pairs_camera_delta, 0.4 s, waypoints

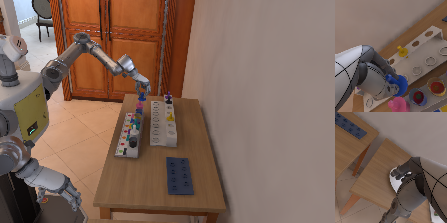R -355 288 779, -10 85 52, 99 11 0, 104, tips 9 -10 133, 25 112 135, 7 113 135, -11 113 131. L -159 -102 1506, -8 85 52, -100 -7 -5, 7, tips 16 -36 134, 26 -60 136, 7 -58 135, -11 -47 60. Base. Camera 908, 10 -85 -52

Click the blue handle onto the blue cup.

R: position x=+1 y=+0 z=+0 rotation rx=+0.0 ry=+0.0 rz=-0.1 | L: position x=-20 y=+14 z=-5 rotation rx=-0.5 ry=-0.1 rz=+0.5 grip=-7 thumb thumb_x=+0 thumb_y=-11 thumb_z=-4 index index_x=-2 index_y=+9 index_z=-3 middle middle_x=+0 middle_y=+3 middle_z=-1 ring ring_x=+0 ring_y=+1 ring_z=+0 | base forward=+0 left=-1 turn_left=-0.1
